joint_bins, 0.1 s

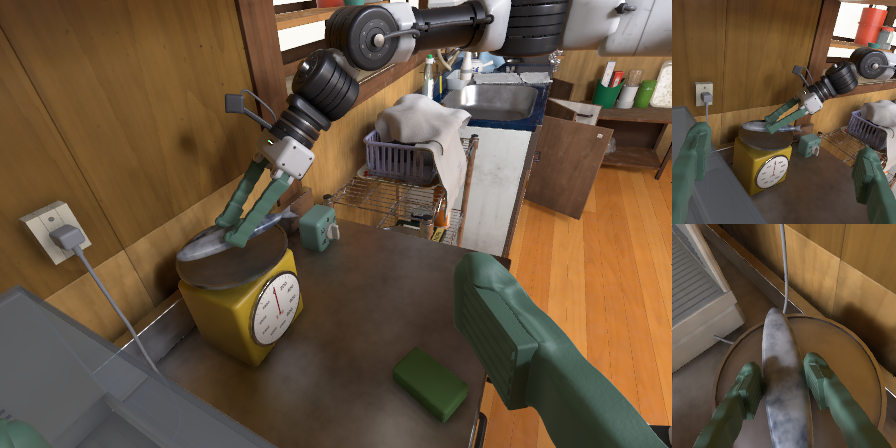R joints 121 -1 -89 52 -44 4 -94, 790 146 227, 37 62 -69, 85 -52 -1, 37. L joints 18 52 61 138 -64 18 -90, 470 393 418, 76 -64 -14, -64 -77 1, 124. Torso joints 408. Camera 424 431 513, 44 -70 -56, -87 -48 -8

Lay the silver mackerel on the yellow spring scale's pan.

126 127 127 125 130 129 126 65 128 128 128 128 128 128 128 255 128
